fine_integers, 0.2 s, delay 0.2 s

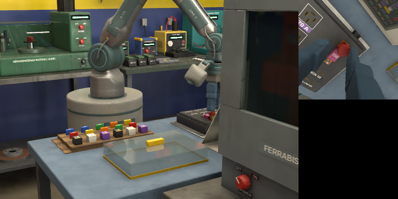R 459 249 96, 5 -9 -100, 50 -86 10, 34. Base. Camera 1659 -702 499, -85 48 -24, 49 87 0
45929,24866,9596,29425,7851,399,3395,0,0,0

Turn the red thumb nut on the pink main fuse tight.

46193,24297,9262,29608,6635,357,3395,7,-19,-5
